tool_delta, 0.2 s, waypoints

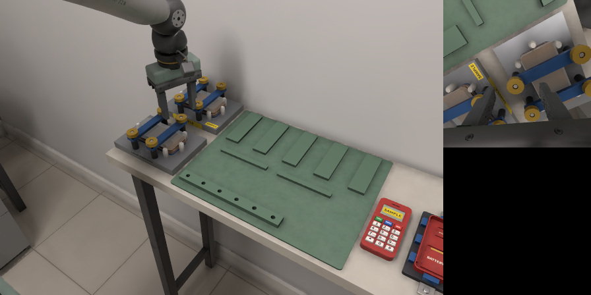R -117 495 708, 0 100 0, -84 0 -54, 60. Base. Camera 1439, -2 66 75, 100 4 0

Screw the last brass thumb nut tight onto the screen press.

R506515463500500483500 B500500500
